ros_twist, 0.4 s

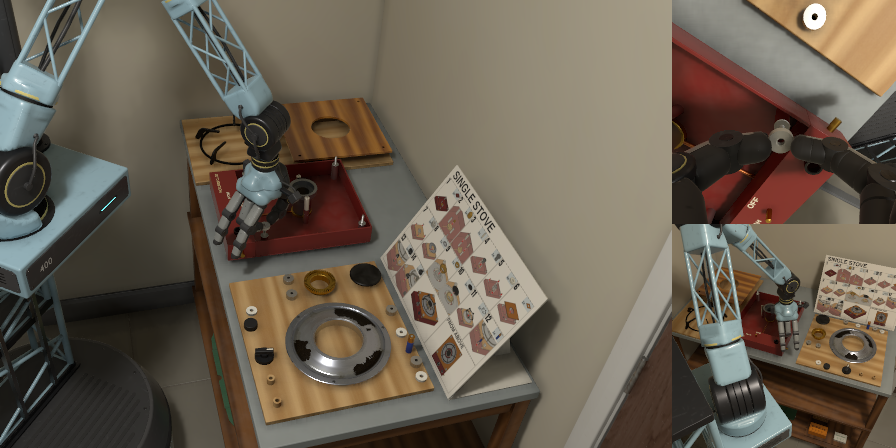R 449 340 94, 0 1 -100, -37 -93 -1, 16, tips 0 -23 158, 30 110 167, 0 16 161, -30 110 167. Base. Camera 999 -851 1247, -23 72 -65, 93 37 8

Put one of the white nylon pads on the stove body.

twist: {linear: {x: 0.000, y: 0.001, z: -0.051}, angular: {x: 0.00, y: 0.00, z: 0.00}}
gripper: {position: 0.001}
thumb: {thumb_x: 0.000, thumb_y: 0.000, thumb_z: 0.000}
index: {index_x: 0.000, index_y: 0.000, index_z: 0.000}
middle: {middle_x: 0.000, middle_y: 0.000, middle_z: 0.000}
ring: {ring_x: 0.000, ring_y: 0.000, ring_z: 0.000}
cmd_vel: {linear: {x: 0.000, y: 0.000}, angular: {z: 0.000}}
